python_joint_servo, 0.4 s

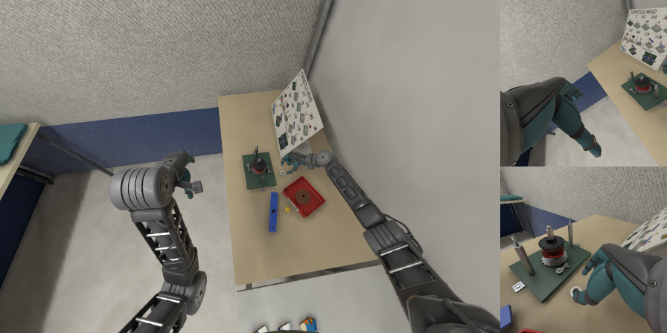R joints 25 31 -28 61 82 -49 -25, 585 -254 57, -15 45 -88, 94 33 0, 25, tips 15 19 124, 15 74 126, 7 44 74, -10 41 66. L joints 16 -10 -15 134 -16 -115 3, 451 140 380, 0 0 -100, -100 0 0, 96, tips 15 12 123, 21 -106 124, 4 -106 125, -13 -107 122. Torso joints 552. Base. Head -9 63. Camera 222 -9 846, 45 -7 -89, -15 -99 0
right.servo_j([0.436, 0.542, -0.484, 1.063, 1.425, -0.861, -0.432])
right.gripper.move(0.025)
right.move_thumb(0.015, 0.019, 0.124)
right.move_index(0.015, 0.074, 0.126)
right.move_middle(0.007, 0.044, 0.074)
right.move_ring(-0.010, 0.041, 0.066)
left.servo_j([0.282, -0.176, -0.254, 2.344, -0.277, -2.010, 0.061])
left.gripper.move(0.096)
left.move_thumb(0.015, 0.012, 0.123)
left.move_index(0.021, -0.106, 0.124)
left.move_middle(0.004, -0.106, 0.125)
left.move_ring(-0.013, -0.107, 0.122)
torso.move(0.552)
base.move(0.000, 0.000, 0.000)
head.move(-0.150, 1.098)

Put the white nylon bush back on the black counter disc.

right.servo_j([0.445, 0.511, -0.475, 0.983, 1.444, -0.850, -0.508])
right.move_thumb(0.016, 0.019, 0.124)
right.move_ring(-0.010, 0.040, 0.065)
head.move(-0.150, 1.097)
